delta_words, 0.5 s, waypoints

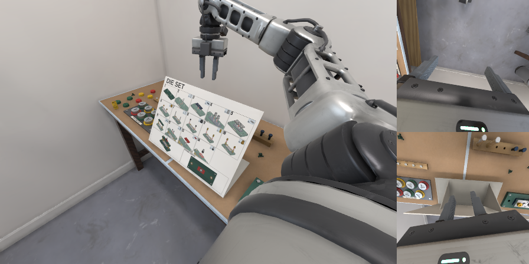R 38 197 566, 0 100 0, 91 0 -41, 35. L -424 122 66, 0 100 0, -70 0 -72, 110. Base. Head -46 40. Camera 1266, 0 64 76, 100 0 0

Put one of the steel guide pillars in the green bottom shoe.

R right 112 down 72 away 24 ccw 42 B500500500 E500500
